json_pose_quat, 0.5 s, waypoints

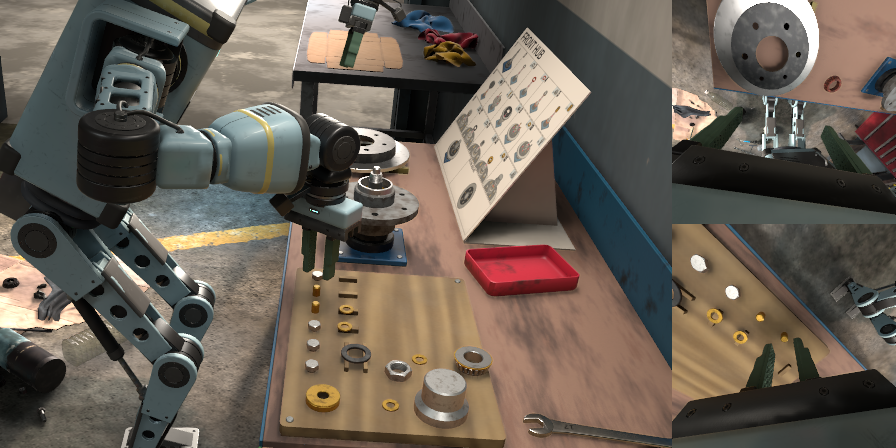R 373 -418 50, 0 0 -100, -82 57 0, 27. L 420 227 209, -23 -27 -94, 5 -96 27, 110. Base. Camera 346 -1474 654, 4 89 -45, 100 -1 7
{"right": {"position": [0.373, -0.418, 0.050], "rotation": [0.002, 0.466, -0.885, -0.001], "gripper": 0.027}, "left": {"position": [0.420, 0.227, 0.209], "rotation": [0.136, 0.984, 0.008, -0.116], "gripper": 0.110}, "base": [0.000, 0.000, 0.000]}

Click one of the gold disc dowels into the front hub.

{"right": {"position": [0.373, -0.417, 0.014], "gripper": 0.023}}
